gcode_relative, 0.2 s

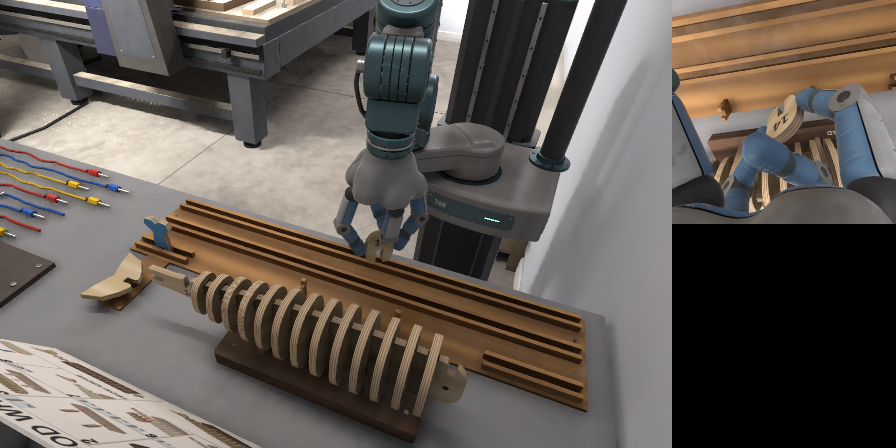R 476 -36 146, 0 1 -100, 75 66 0, 84, tips 0 -126 136, 29 0 160, 0 -23 98, -29 0 159. Base. Camera 950 130 578, -69 -35 -63, -47 88 3

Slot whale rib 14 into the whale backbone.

G91 G1 X31.3 Y-40.7 Z11.4 A-0.1 B-0.1 C9.7 S83.5
